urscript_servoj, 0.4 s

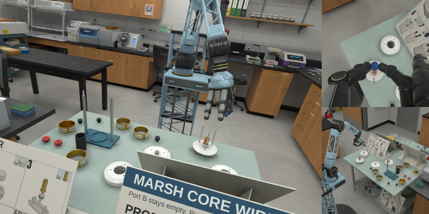R joints -14 22 6 107 21 34 34, 700 283 267, 21 33 -92, 85 -52 1, 14, tips 0 -21 175, 30 101 174, 0 17 178, -30 108 170. Torso joints 517. Base. Camera 1526 151 619, -89 -17 -43, -24 96 11
servoj([-0.2358, 0.3908, 0.1033, 1.8722, 0.3730, 0.5949, 0.5917])
rq_move(231)
set_thumb([0.000, -0.021, 0.175])
set_index([0.030, 0.101, 0.174])
set_middle([0.000, 0.017, 0.178])
set_ring([-0.030, 0.108, 0.170])
set_torso([0.517])
set_base([0.000, 0.000, 0.0000])

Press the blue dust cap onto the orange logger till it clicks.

servoj([-0.2880, 0.3544, 0.0183, 1.8575, 0.2267, 0.7547, 0.6952])
rq_move(255)
set_thumb([0.000, -0.013, 0.172])
set_index([0.030, 0.108, 0.170])
set_middle([0.000, 0.003, 0.173])
set_ring([-0.030, 0.109, 0.170])
